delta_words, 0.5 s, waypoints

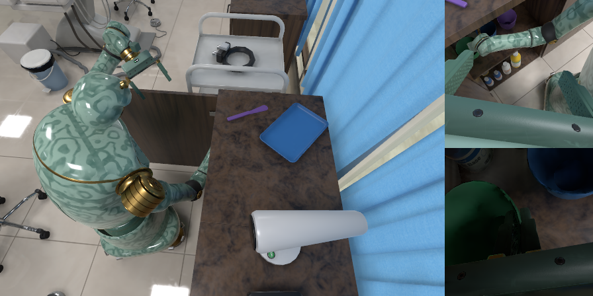R 132 1071 582, 64 77 -1, -20 16 -97, 7. L -253 609 621, 56 66 -50, -77 17 -62, 110. Camera 1653, 0 86 50, 100 0 0

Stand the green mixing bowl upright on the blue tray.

R left 180 up 82 near 7 tipnear 2 ccw 28 tipright 5 close 7 L right 0
